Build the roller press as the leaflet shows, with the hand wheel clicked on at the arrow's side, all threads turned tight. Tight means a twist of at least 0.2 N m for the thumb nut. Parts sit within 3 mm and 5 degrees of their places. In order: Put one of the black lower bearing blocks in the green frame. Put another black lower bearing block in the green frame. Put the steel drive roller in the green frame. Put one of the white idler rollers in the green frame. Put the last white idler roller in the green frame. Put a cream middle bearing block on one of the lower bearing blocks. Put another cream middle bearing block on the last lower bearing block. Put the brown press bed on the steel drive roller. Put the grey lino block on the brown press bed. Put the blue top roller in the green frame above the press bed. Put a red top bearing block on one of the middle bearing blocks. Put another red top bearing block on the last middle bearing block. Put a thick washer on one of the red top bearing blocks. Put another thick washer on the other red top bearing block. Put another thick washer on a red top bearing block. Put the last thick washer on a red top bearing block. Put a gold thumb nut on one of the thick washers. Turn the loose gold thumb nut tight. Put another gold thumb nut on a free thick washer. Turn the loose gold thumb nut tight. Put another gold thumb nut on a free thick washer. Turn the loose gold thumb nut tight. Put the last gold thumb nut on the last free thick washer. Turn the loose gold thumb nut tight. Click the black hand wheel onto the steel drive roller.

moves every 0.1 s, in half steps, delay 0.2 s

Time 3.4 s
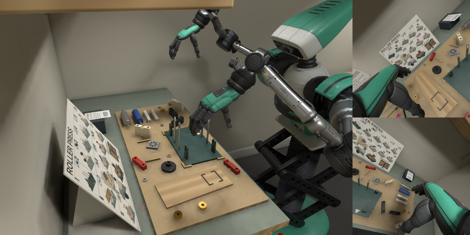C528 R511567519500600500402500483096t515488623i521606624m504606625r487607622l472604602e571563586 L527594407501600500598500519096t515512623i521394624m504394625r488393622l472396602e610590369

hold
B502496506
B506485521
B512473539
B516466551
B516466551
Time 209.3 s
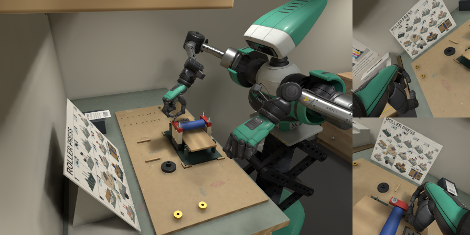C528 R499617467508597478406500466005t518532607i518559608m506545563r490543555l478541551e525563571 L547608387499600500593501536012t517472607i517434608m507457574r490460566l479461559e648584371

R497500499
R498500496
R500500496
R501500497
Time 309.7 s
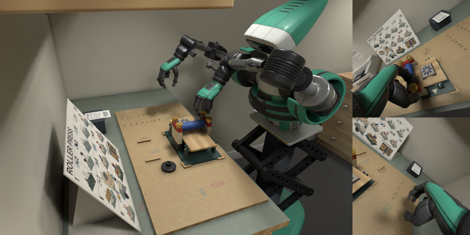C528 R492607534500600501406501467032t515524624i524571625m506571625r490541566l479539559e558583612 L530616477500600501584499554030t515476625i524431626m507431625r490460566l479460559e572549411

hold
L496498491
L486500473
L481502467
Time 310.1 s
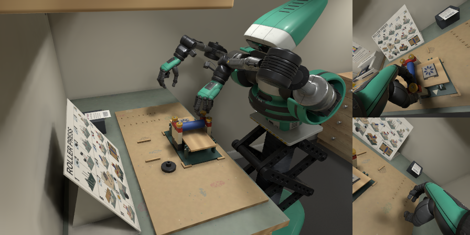C528 R492607534501600501406501467032t515524624i524571625m506571625r490541566l479539559e558583612 L530616477500600500579500561030t515476625i524431626m507431625r490460566l479460559e571549413

L483502470
L482502479t500493499
L479502485t502489498
L474500496t504488498
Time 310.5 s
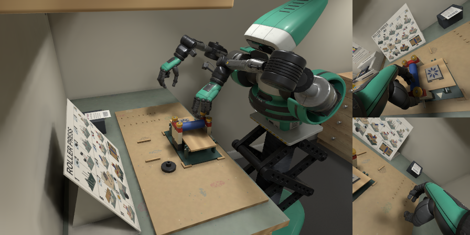C528 R493607534500600501406501467032t515524624i524571625m506571625r490541566l479539559e558583612 L528616472501600500579499561038t514484625i524431626m507431625r490460566l479460559e573550408

L475500507t507488498
L479500518t509490499e493494518
L486500523t510495500
L497500528t509501501
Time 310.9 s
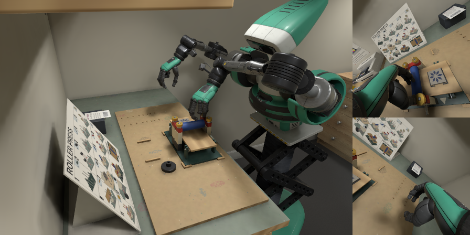C528 R492607534500600501406501467032t515524624i524571625m506571625r490541566l479539559e558583612 L525616470501600500579500561031t509477624i524431626m507431625r490460566l479460559e573551408

L507500525t506505502
L517500519t502506502
L522500510t499508502
L523502503t497509502
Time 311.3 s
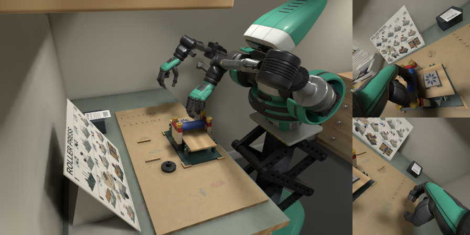C528 R492607534501600501406501467032t515524624i524571625m506571625r490541566l479539559e558583612 L522616474501600500579500561021t519467623i524431626m507431625r490460566l479460559e571550412

L524502494t494511502
L522500484t492510501
L516500476500500500500t490509501
L508500473t489505500
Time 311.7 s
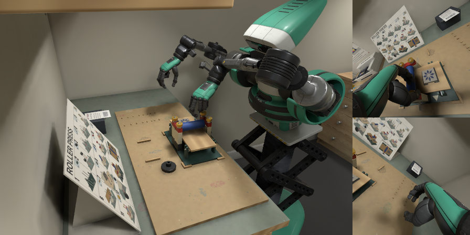C528 R492607534501600501406501467032t515524624i524571625m506571625r490541566l479539559e558583612 L526616477500600500579500561026t525472624i524431626m507431625r490460566l479460559e571550412

L496500471t488498499
L484500478t490493499
L479500485t494490499
L477500497t498489499
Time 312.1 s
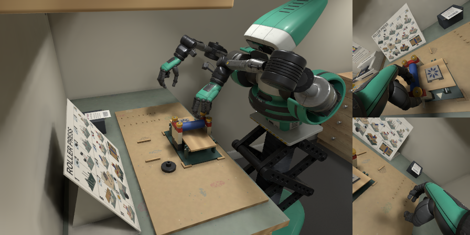C528 R493607534500600501406501467032t515524624i524571625m506571625r490541566l479539559e558583612 L528616472500600500579500561041t515486625i524431626m507431625r490460566l479460559e573550408

L478500505t503489499
L480500515t506490499
L485500521t510492500
L496500526t511497501
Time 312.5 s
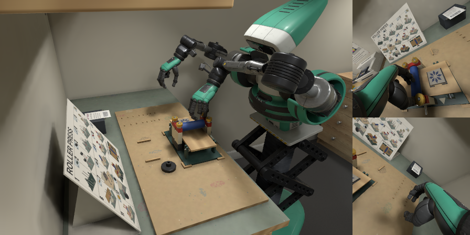C528 R492607534500600501406501467032t515524624i524571625m506571625r490541566l479539559e558583612 L524617471501600500579500561032t505478624i524431626m507431625r490460566l479460559e573551408

L507502525t511502502
L516502522t509507502e496492517
L521502515t506511502
L526502504t503513503
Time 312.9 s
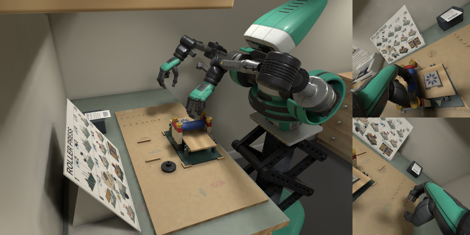C528 R492607534501600501406501467032t515524624i524571625m506571625r490541566l479539559e558583612 L522616474500600500579500561018t514464622i524431626m507431625r490460566l479460559e571551411

L526502495t498515503
L522502486t494514502
L515502479t493511501
L506500473t492506500
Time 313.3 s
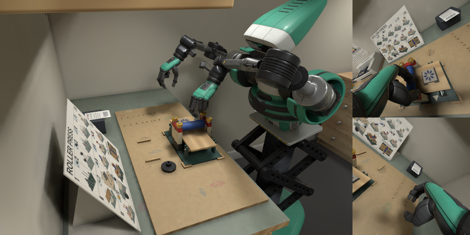C528 R492607534501600501406501467032t515524624i524571625m506571625r490541566l479539559e558583612 L525616477500600500579500561024t524470623i524431626m507431625r490460566l479460559e571550412

L497500473t490500500
L487500479t490494499
L479500485t490489499
L475500493t495486499
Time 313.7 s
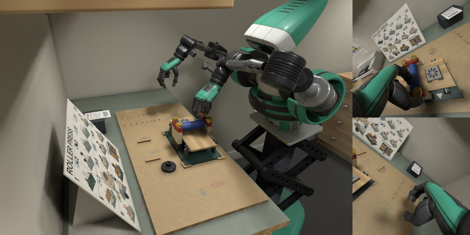C528 R492607534500600501406501467032t515524624i524571625m506571625r490541566l479539559e558583612 L528617473500600500579500561043t520489625i524431626m507431625r490460566l479460559e573550408

L476500504t500484499
L479500513t506485499
L485500521t510488499
L494500527t512493500
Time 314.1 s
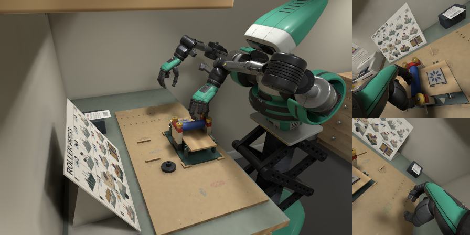C528 R492607534500600501406501467032t515524624i524571625m506571625r490541566l479539559e558583612 L524617471501600500579499561035t504481624i524431626m507431625r490460566l479460559e573551408

L505500526t512500501
L515500520t509505502e497492514
L521500513t506509502e500492511
L526502504t503512503e504492500
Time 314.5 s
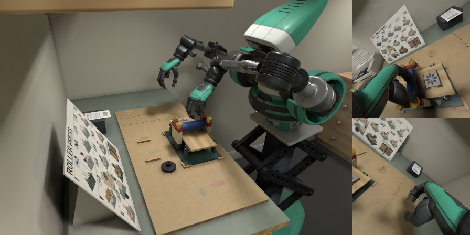C528 R492607534501600501406501467032t515524624i524571625m506571625r490541566l479539559e558583612 L522617474501600500579500561019t512464622i524431626m507431625r490460566l479460559e571551411

L526502495t499514503
L522502486t494516503
L517502480t492516502
L519502490t487514502
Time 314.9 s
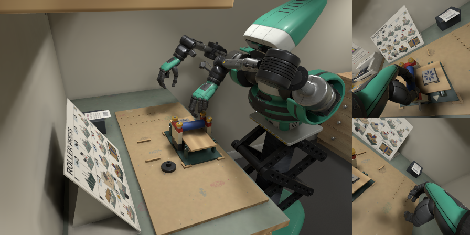C528 R492607534501600501406501467032t515524624i524571625m506571625r490541566l479539559e558583612 L525617476500600500579500561019t525465622i524431626m507431625r490460566l479460559e571550412

L524502510t485509501
L521500519t484502500
L509500516t495495499
Lt500493499
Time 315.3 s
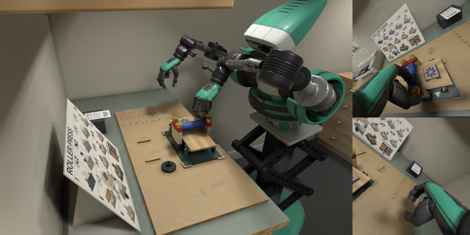C528 R492607534501600501406501467032t515524624i524571625m506571625r490541566l479539559e558583612 L529617476500600500579500561038t518484625i524431626m507431625r490460566l479460559e572549411

Lt503493499
Lt502498500i500501500
Lt501494500i500506500m500506500
Lt500490500m500510500
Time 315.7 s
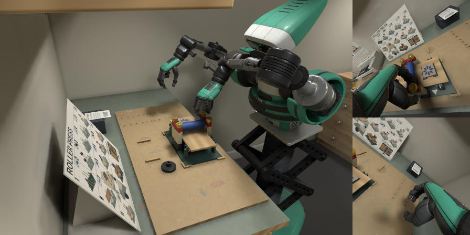C528 R492607534501600501406501467032t515524624i524571625m506571625r490541566l479539559e558583612 L530617478500600500579500561032t514478624i524431626m507431625r490460566l479460559e571549413

Lt500488500i500506500m500507500
Lt500496500i500502500m499500500
Lt501495498i500505498m499504498
Lt502482493i498511496m499511495r500500497l500500498
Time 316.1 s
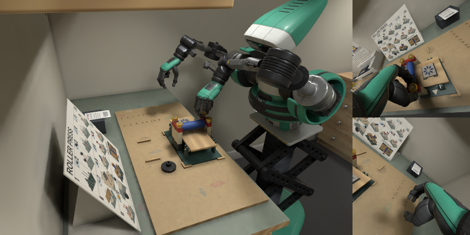C528 R492607534501600501406501467032t515524624i524571625m506571625r490541566l479539559e558583612 L530617477500600500579500561021t515471624i524435626m507436626r490460566l479460559e571549413

Lt503473489i498515494m499516493
L500498500500516500500t502478492i498512496m500513495r500500497l501500497
L502498499500540500500r500500497
L502498499500556500500r500500497l501499498
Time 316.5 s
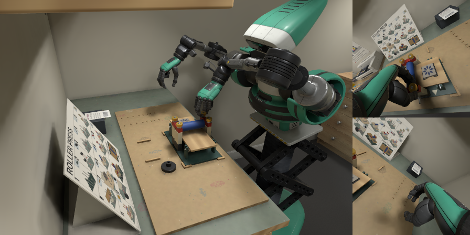C528 R492607534501600501406501467032t515524624i524571625m506571625r490541566l479539559e558583612 L530617478500600500580500560016t515469624i524438625m506437625r490460564l479460557e571549413

L500498500501560502500t500477491i498512496r500500497l500500498e526514448
L500500500503562501500t499474490i498515495m499513494r500500497l500500498
L501498502502564499500t499471488i498516495m499514494l500500498
L501498502500564500500t498469487i497517494m499515493r500499497l500499498e530524448
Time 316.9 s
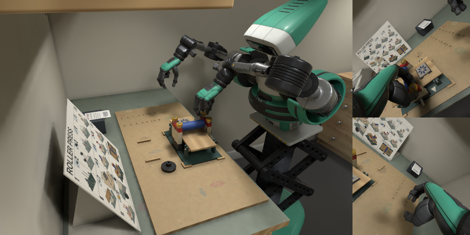C528 R492607534501600501406501467032t515524624i524571625m506571625r490541566l479539559e558583612 L530617477500600500597500526016t518469624i524437625m506438625r491460560l479460555e575552404

L501500502500564500500l500499498
L503498501500564500500
L503500501502564499500t497469486m500512494r499499499l500499499e526534459
L502498504503554501500
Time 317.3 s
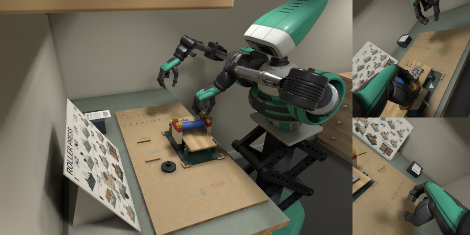C528 R492607534501600501406501467032t515524624i524571625m506571625r490541566l479539559e558583612 L530617477500600499599500487016t519469624i523437625m505440625r491459558l479459552e581557393

L502498506503538501500i498520493m500510495r499499499l500499499
L502498506500528500500
L502498506499524498500t496470487r500498499
L502498506500522500500
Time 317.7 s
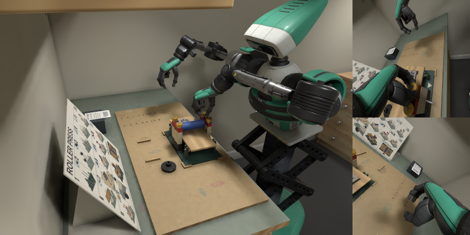C528 R492607534501600501406501467032t515524624i524571625m506571625r490541566l479539559e558583612 L530617476500600500587500450015t518468624i522435626m505442624r490458556l478458551e586562387

L504498505502522499500
L504498505502522499500t494470487i499521492m501508496
L504498505499524498500e499506498
L502498506499524498500t492471487
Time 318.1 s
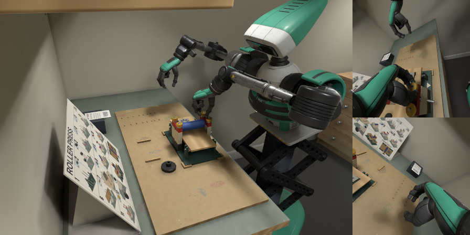C528 R492607534501600501406501467032t515524624i524571625m506571625r490541566l479539559e558583612 L530617476500600500578500438014t519468624i522435626m505442624r490457556l478458551e586565385

L502498506500524500500
L504498505500522500500i496518493
L504498505500522500500
L505498507499524498500t491471486i496519493
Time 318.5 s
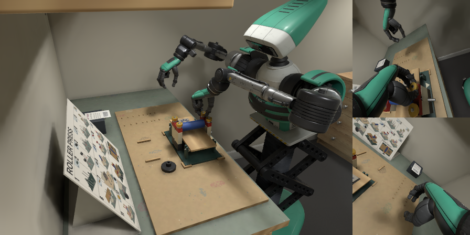C528 R492607534501600501406501467032t515524624i524571625m506571625r490541566l479539559e558583612 L530617476500600500568500426014t519468624i525437626m505442624r490457556l478458551e587567384

L501498502500500500500
hold
Lt490471487
hold
